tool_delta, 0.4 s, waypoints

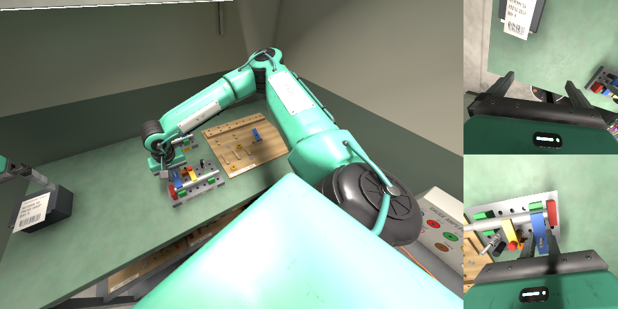R -214 502 330, 0 100 1, -88 0 -48, 23. L -509 351 161, 0 100 0, 77 0 64, 110. Base. Head -40 48. Camera 1444, 0 75 66, 100 0 0

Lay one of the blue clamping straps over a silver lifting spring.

R500500501500500500517 L500500500 B500500500
